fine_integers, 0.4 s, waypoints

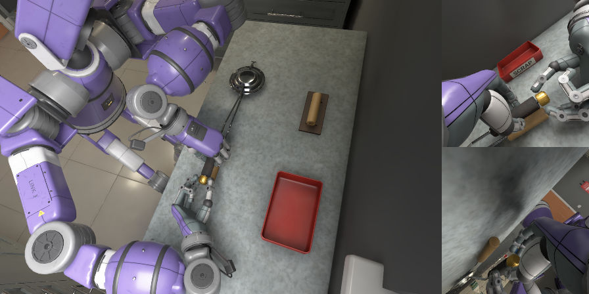R 498 -83 64, -22 98 0, -89 -20 -41, 28, tips 15 25 125, 24 69 126, 7 68 125, -10 40 66. L 487 -24 71, 0 0 -100, -98 -21 0, 18, tips 15 -29 124, 20 -62 125, 5 -62 125, -13 -62 121. Base. Camera 714 -173 633, -35 30 -89, 84 52 -16
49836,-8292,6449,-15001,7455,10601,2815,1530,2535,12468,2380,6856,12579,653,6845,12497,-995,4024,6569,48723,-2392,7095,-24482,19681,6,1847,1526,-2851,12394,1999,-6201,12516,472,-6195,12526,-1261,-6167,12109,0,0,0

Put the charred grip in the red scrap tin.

49859,-8227,6493,-15022,7450,10598,1920,1530,3135,12468,2380,6156,12578,653,6445,12597,-995,4026,6491,48678,-2395,7123,-24514,19620,19,380,1588,-4247,11994,1981,-5596,12332,409,-5744,12359,-1309,-5969,12049,6,3,2
